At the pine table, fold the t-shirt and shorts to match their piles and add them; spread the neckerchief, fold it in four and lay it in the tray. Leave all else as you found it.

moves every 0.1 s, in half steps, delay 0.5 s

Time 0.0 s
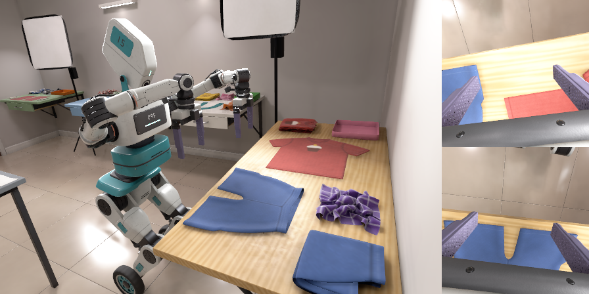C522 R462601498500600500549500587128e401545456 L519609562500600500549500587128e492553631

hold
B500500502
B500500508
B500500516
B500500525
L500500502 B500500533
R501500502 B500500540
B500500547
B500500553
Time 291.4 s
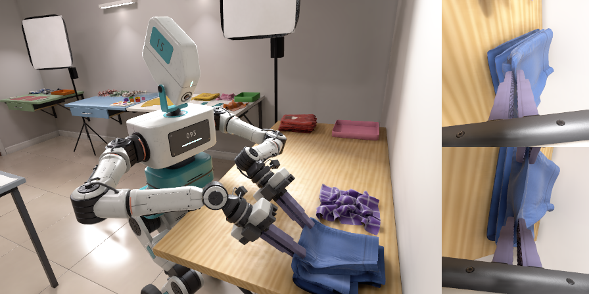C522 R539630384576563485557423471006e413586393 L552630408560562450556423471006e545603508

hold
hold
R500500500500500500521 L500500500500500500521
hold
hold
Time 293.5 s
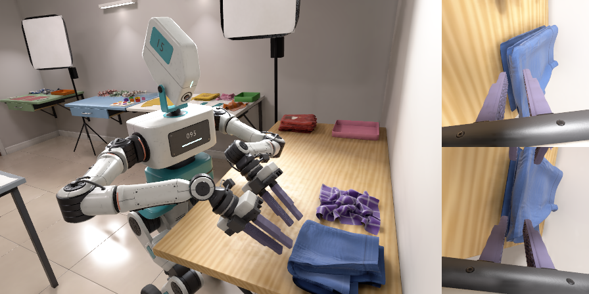C522 R529626388574566486560426469027e405584392 L542626413557566451560426469027e543605507

R495480503504500509500 L493480503504500509500
R498490501503500505500
L500498500
hold
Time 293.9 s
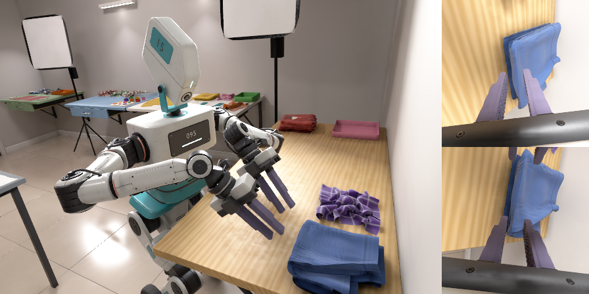C522 R525617391565575490568436465027e406577393 L537617416548576456568436465027e541600503

hold
B500500505
B500500518
R502502500 L501500502 B500500536
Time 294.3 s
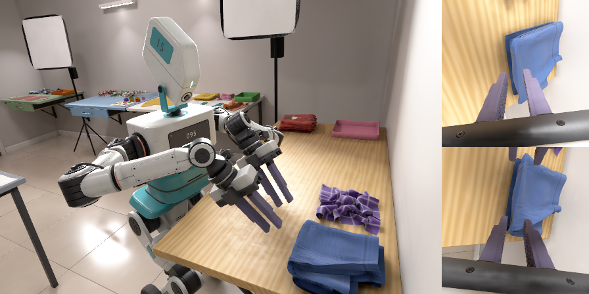C522 R523613392560579493572442463027e409574393 L536613417544579458572441463027e540596502

B500500551
R503500503 L503500503500498502500 B500500558
B500500556
L500500500 B500500548
B500500533
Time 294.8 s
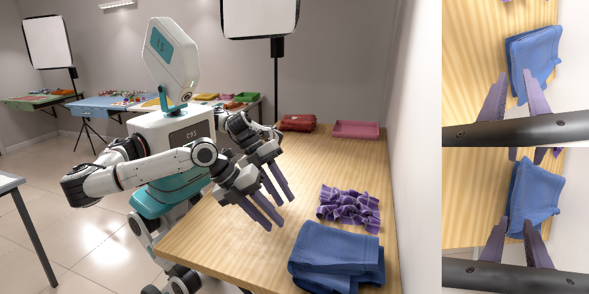C522 R528613395561579495573442466027e416574392 L540613420545579459573441466027e541596507

R499500498 L499500498 B500500515
R497500495 L497500495
hold
hold
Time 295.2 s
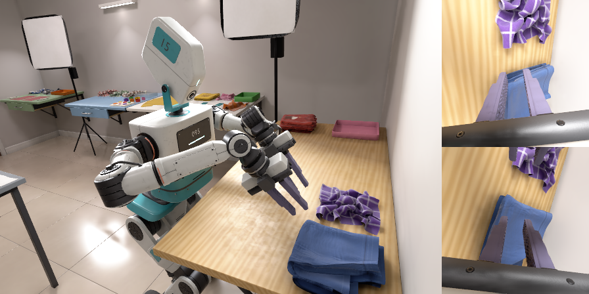C522 R549613413561579505578442479027e439574390 L556613440551580468578441479027e542596525

hold
R498500501502504500500 L507500506504506499500
R495500503502508500500 L514500511509514496500
R494500507504510501500 L521500517515520495500
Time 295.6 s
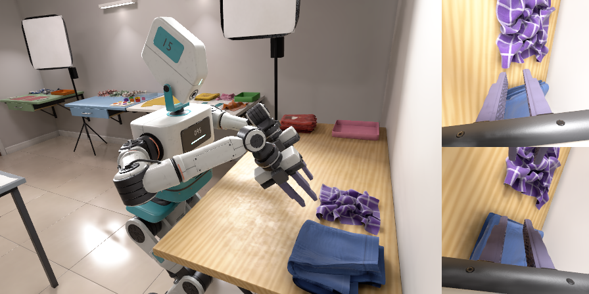C522 R553613417560579508579442482027e442574390 L559613445553580470579441483027e542596528

R493502511506512501500 L524500520518524494500
R493502513506516501500 L526500520520526494500
R496502516506516501500 L528500521520526494500
R498502518508516502500 L530500519518526494500
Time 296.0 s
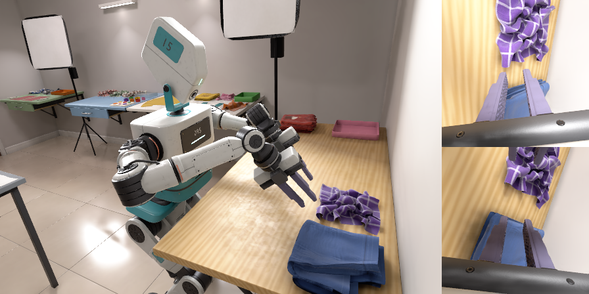C522 R553613417560579507579442480027e441574390 L560613445552580470578441479027e543596529

R499502520508516502500 L530502519518528494500e516480530
R503502523508516500500 L531500517518528494500e516468530
R505504524508516500500 L533500518518526492500
R504504526510516500500 L533500516518526492500
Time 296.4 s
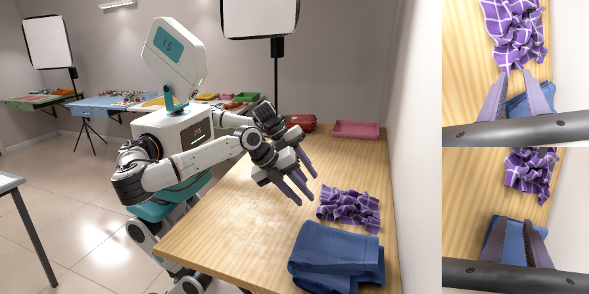C522 R551613420560580505577443471027e441573390 L565613449551581472571442460027e545594533

R508504528510518500500 L533500516518528494500
R510506529510518500500 L533502516516528493500
R511506531510520500503 L536502514516528493500
R513506534513520499500 L536502512516528491500
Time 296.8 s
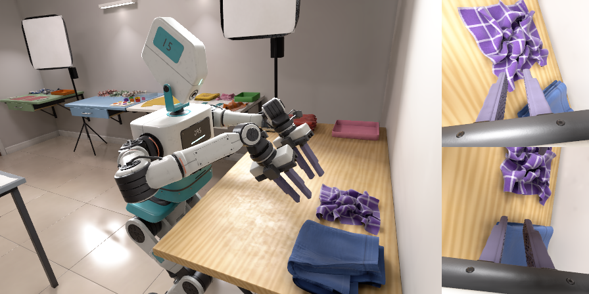C522 R552614425560580502572446457027e444573392 L573613454549583473555447436027e549588540

R515506534513520499500 L538500513516528491500
R516506537513520499500e531490517 L539502511516528493500
R518506539513522497500 L539502511516528493500
R520508539513522497500 L539502511514528491500
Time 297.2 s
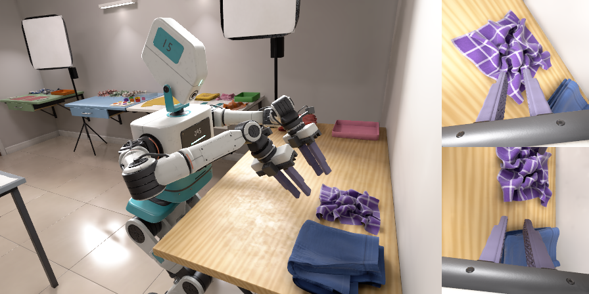C522 R553615431560580499565450443027e450572394 L580614457548584474536454419027e550586544

R522512540515522499500 L539502509514528491500
R523510542515524497500 L539504507514528493500
R525510545515524497500 L542506506514530493500
R530516550517524496500 L542512504514530493500
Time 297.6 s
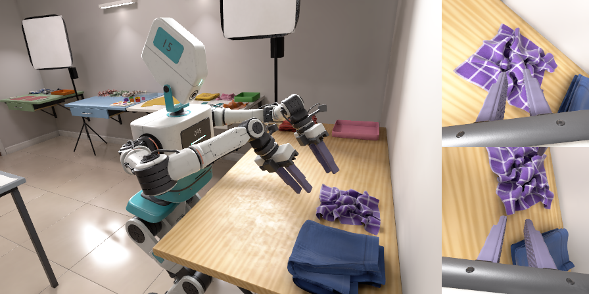C522 R557616439561579497554456429030e456570397 L589614460547585474515464408027e551584547

R535520553517526496500 L542518504514530493500
R538522556517526496500 L541524501512528493500
R539524560520526494500 L541530499512528493500
R539526560520526492500 L540532497510528492500
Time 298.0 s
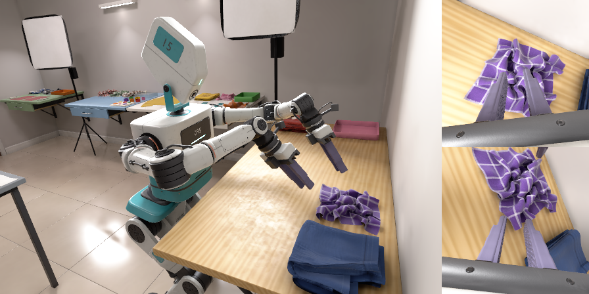C522 R562619448561579495540464416030e465571403 L597615462546585474492474404027e552583548

R542526559518524492500 L536532496510526494500
R542526559518524494500e542516557 L535532498510524494500
R540526558518524494500 L534532496510524494500
R537522554516520493500 L531530497508522494500
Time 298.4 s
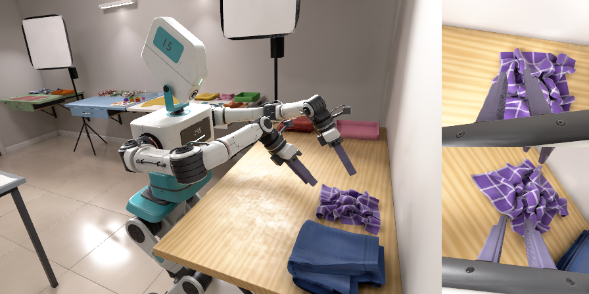C522 R570623460562578493521475405030e476574413 L607619462544585472470485406027e551584548

R533518545513518495500 L528524496505518495500
R525514533511514496500 L521518497505514497500
R515510524507508496500 L513512497503510497500
R507504512505504497500
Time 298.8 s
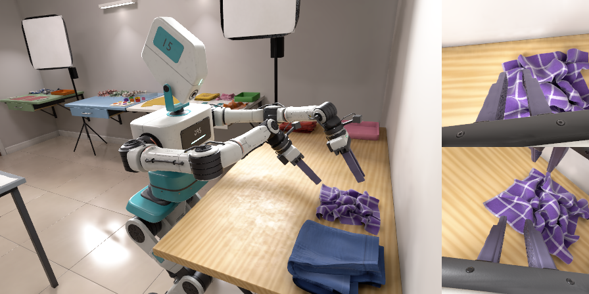C522 R579629474564576492501489401030e486579425 L615627461542586471451494413027e551586545

hold
L502500500
hold
hold
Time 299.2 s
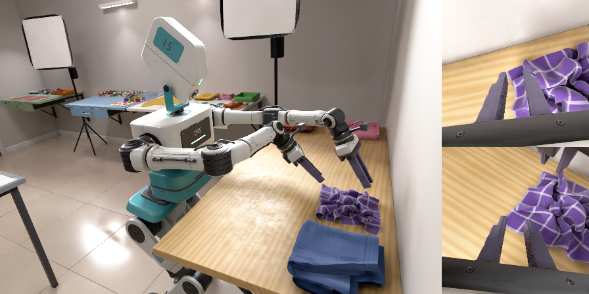C522 R585633483566575491488499401030e490582434 L621632461541586469440499420027e549587541

R502504499 L506504499
R505508497 L512508501500500500497
R509514496 L516514500
R511516496 L518520500
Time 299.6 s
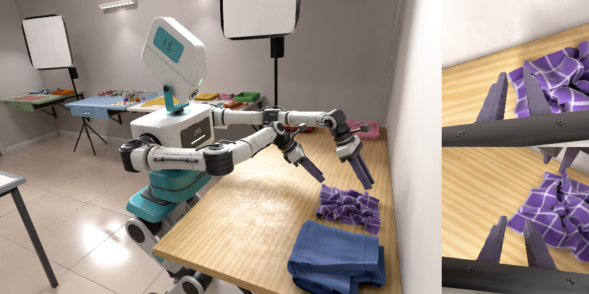C522 R586633483566574491487500401030e490583434 L621632461541586469439500421027e549587541

R512520494 L513526499
R513524495 L507528497
R511522496 L501524494
R509516498 L497520493
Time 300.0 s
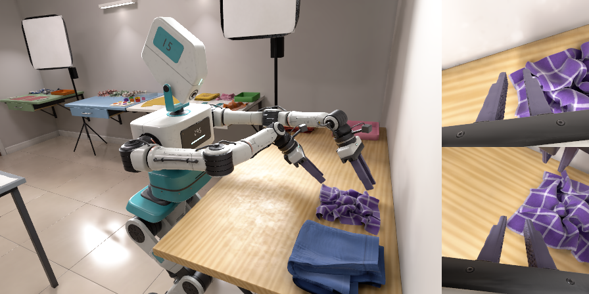C522 R587635483566574491487500401030e490584435 L623633461541586468439500421027e549587539

R506512499 L497516495
R504508501 L499512498
R502504500
hold
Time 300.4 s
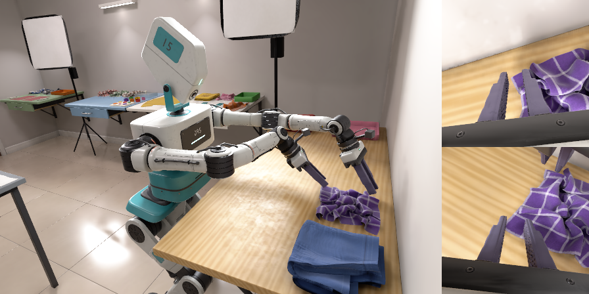C522 R590639482566575491487500401030e491586436 L625639460541586468439500421024e547589537

hold
hold
R502500500 L500502498
R502502500 L503504497
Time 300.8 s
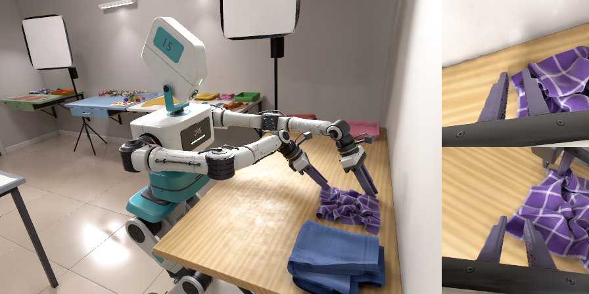C522 R591642482566574491487500401030e491587437 L625642459541586469439500421024e547590536

R502504500 L503506497
R502504499 L502506499
R504504499500500500497 L502506499
R504504499500500500496
R504506499500500500509
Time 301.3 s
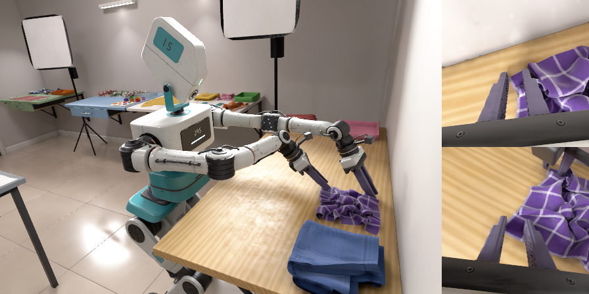C522 R591642482566574491487500401030e491588437 L625643459541586469439500421024e547590535

R502506499500500500505 L500506500502500500496
hold
R502508500 L502508500
hold
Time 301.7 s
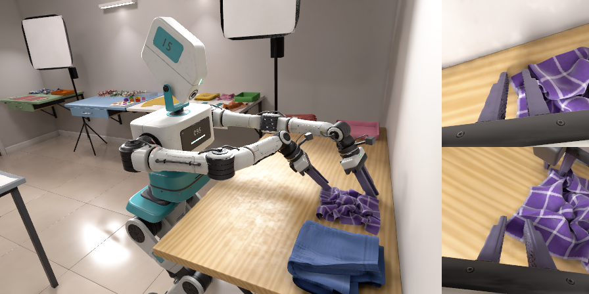C522 R592642482566574491487500401030e491588437 L625643458541585468439500421024e546590534

hold
hold
R502508499500500502496 L502508500500500500497
hold
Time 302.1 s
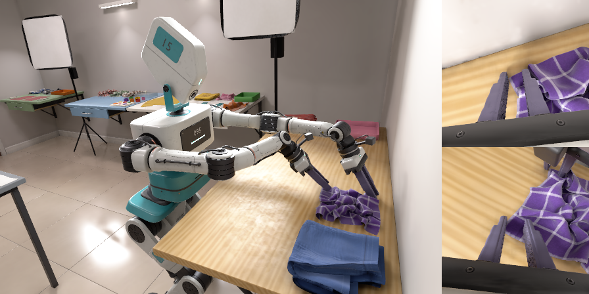C522 R592642482567574491487500401025e491588438 L625643458541586469439500421020e546590534

R500510498
hold
R500510498500500502496 L501510502502500500497
L501510502502500500508
R501510496500500502496 L501510502501500502497
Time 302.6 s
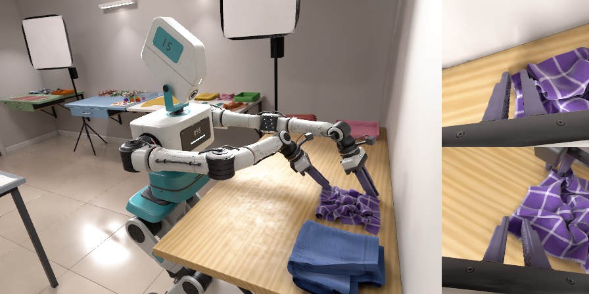C522 R592642482567574491487500401022e492588438 L626643458541585468439500421018e546590534

hold
R501510496500500502497
L501510502500500500508
R501512496 L501512502
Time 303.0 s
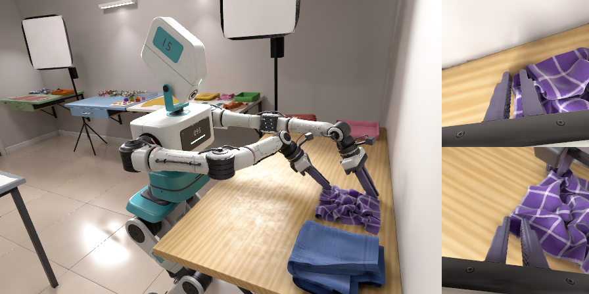C522 R592642482567574491487500401018e492588438 L626643458541585468439500421015e546590534

hold
R501512496501500502494 L503512503502498500494
R501512496501500502494 L504514501502498500493
R501512496 L504514501502500500493
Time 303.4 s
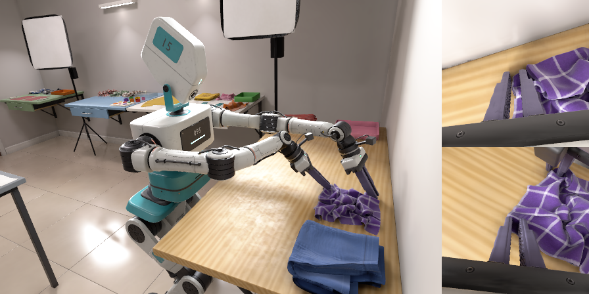C522 R592642482567574491487500401012e492588438 L626643458541586468439500421012e546590533

R501512496500502502495 L501514502502500500493
hold
hold
L501514502501500502500
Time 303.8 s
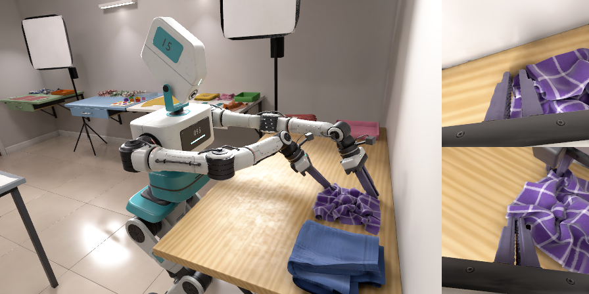C522 R593642482567574492488500401003e491588438 L626643458541585468439500421014e546590534

hold
L501516502
hold
R502512499
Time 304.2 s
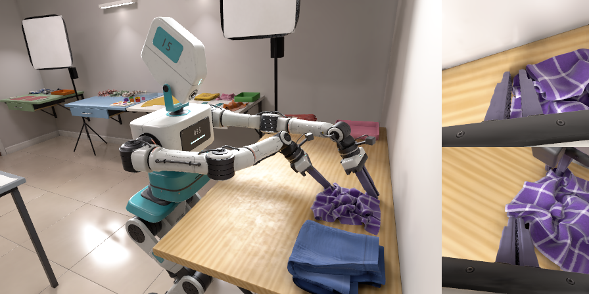C522 R593642481567574491487500401001e491588438 L626643458542585468439500421005e546590534

hold
hold
hold
hold
hold
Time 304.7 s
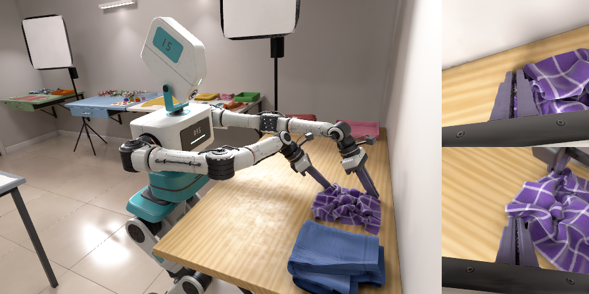C522 R593642481567574491487500401001e492588438 L626643458541585468439499421005e546590533

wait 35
R501514496 L503514505
R501512494 L504516507
hold
hold
R501514494 L503516505
hold
hold
L502504499500500500500
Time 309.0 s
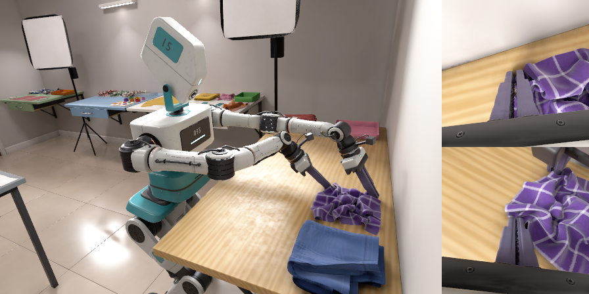C522 R593642481567574492487500401001e491588437 L626643458541585468439499421005e546590533

hold
L502504500500500500495
hold
L500504500502500500505
hold
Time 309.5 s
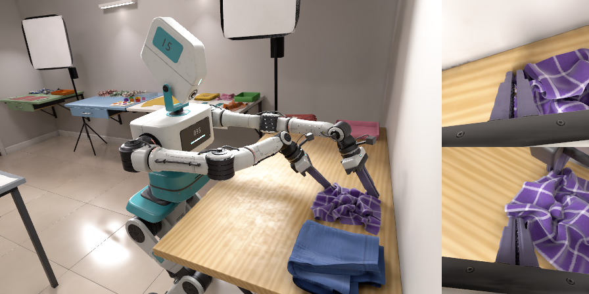C522 R593642481567574492487500401001e491588437 L626643458541585467439499421004e546590534

hold
hold
hold
hold
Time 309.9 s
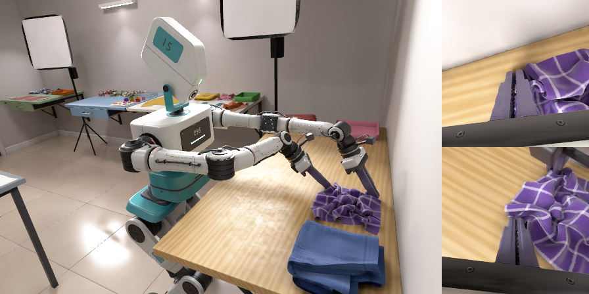C522 R593642481567574492487500401001e491588437 L626643458541585468439500421001e546590534

hold
L502504499500500502495
hold
hold
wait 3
